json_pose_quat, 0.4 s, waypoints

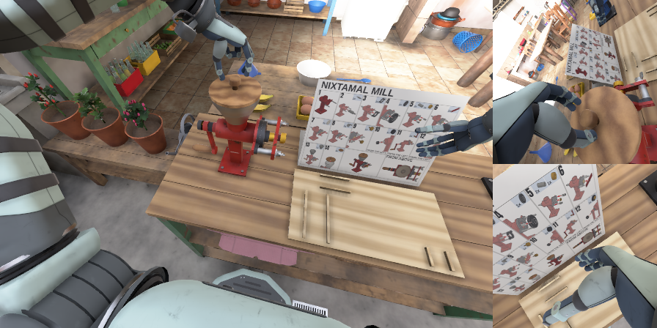R 547 -335 243, 11 80 -59, 28 -60 -75, 81, tips 13 -10 103, 18 90 104, 3 90 105, -10 90 102. L 539 142 360, 1 -2 -100, -58 81 -2, 44, tips 13 -11 104, 20 -68 106, 5 -67 105, -8 -34 55. Base. Camera 126 16 606, 56 13 -82, 23 -97 0
{"right": {"position": [0.547, -0.335, 0.243], "rotation": [0.438, -0.886, -0.101, -0.114], "gripper": 0.081, "thumb": [0.013, -0.010, 0.103], "index": [0.018, 0.090, 0.104], "middle": [0.003, 0.090, 0.105], "ring": [-0.010, 0.090, 0.102]}, "left": {"position": [0.539, 0.142, 0.360], "rotation": [0.001, -0.305, 0.952, -0.009], "gripper": 0.044, "thumb": [0.013, -0.011, 0.104], "index": [0.020, -0.068, 0.106], "middle": [0.005, -0.067, 0.105], "ring": [-0.008, -0.034, 0.055]}, "base": [0.000, 0.000, 0.000]}

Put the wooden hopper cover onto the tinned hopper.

{"right": {"position": [0.546, -0.335, 0.244], "rotation": [0.439, -0.886, -0.101, -0.115], "thumb": [0.013, -0.011, 0.103], "middle": [0.003, 0.091, 0.105], "ring": [-0.010, 0.089, 0.102]}, "left": {"position": [0.512, 0.199, 0.380], "rotation": [0.000, -0.305, 0.952, -0.012], "thumb": [0.013, -0.011, 0.105], "index": [0.020, -0.067, 0.106], "ring": [-0.008, -0.034, 0.056]}}
